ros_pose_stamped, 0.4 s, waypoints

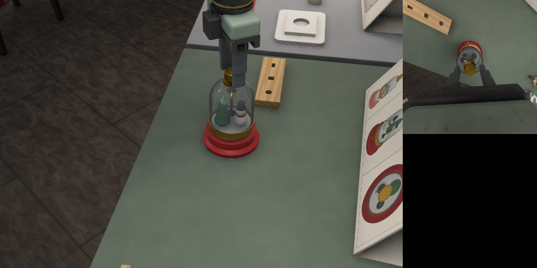R 545 329 157, 1 0 -100, 51 -86 0, 46. Camera 643 -350 633, -17 72 -67, 98 20 -2
pose: {position: {x: 0.5451, y: 0.3289, z: 0.1572}, orientation: {x: 0.965, y: 0.263, z: 0.006, w: 0.001}}
gripper: {position: 0.0461}

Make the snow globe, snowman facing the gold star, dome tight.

pose: {position: {x: 0.5447, y: 0.3288, z: 0.1545}, orientation: {x: 0.965, y: 0.261, z: 0.004, w: 0.000}}
